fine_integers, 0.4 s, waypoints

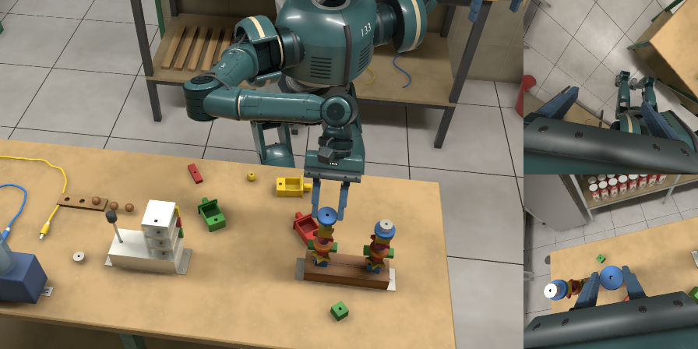R 582 -262 226, 50 -28 -82, -48 -88 0, 40. L 273 315 376, 0 0 -100, 0 -100 0, 110. Base. Camera 1172 -633 1114, -62 24 -75, 36 93 0
58241,-26224,22557,27680,-7107,8706,4045,27252,31507,37623,-31413,-3,-8,11000,0,0,0

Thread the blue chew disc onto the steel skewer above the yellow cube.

58428,-26296,21357,27670,-7118,8719,3471,27247,31508,37627,-31410,-11,-3,11000,4,18,7
